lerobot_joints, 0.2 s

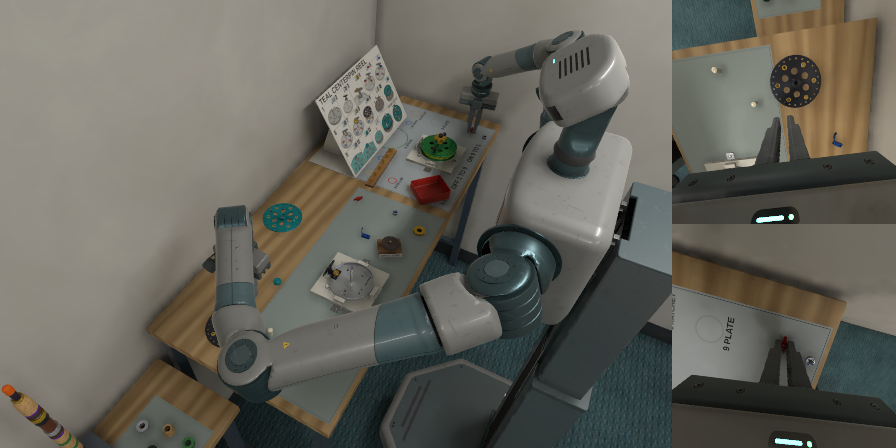R joints 76 84 -115 65 -77 53 62, 384 -827 15, 0 -7 -100, -99 -11 1, 11. L joints 66 39 -73 94 72 -93 -37, 631 235 108, 0 0 -100, 100 0 0, 13. Torso joints 837. Base. Camera 85 754 1139, 33 -59 -73, -87 -49 -1
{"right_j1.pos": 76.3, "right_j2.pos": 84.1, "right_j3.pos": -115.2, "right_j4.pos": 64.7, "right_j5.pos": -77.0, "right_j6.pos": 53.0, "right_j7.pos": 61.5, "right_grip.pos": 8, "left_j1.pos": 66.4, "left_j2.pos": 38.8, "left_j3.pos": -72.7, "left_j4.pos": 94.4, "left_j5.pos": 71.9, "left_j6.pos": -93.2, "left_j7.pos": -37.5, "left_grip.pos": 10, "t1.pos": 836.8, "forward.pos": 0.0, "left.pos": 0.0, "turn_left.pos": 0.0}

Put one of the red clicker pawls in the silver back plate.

{"right_j1.pos": 77.0, "right_j2.pos": 84.6, "right_j3.pos": -114.8, "right_j4.pos": 65.2, "right_j5.pos": -77.6, "right_j6.pos": 53.8, "right_j7.pos": 61.8, "right_grip.pos": 0, "left_j1.pos": 66.4, "left_j2.pos": 38.8, "left_j3.pos": -72.7, "left_j4.pos": 94.4, "left_j5.pos": 71.9, "left_j6.pos": -93.2, "left_j7.pos": -37.5, "left_grip.pos": 10, "t1.pos": 836.7, "forward.pos": 0.0, "left.pos": 0.1, "turn_left.pos": 0.0}
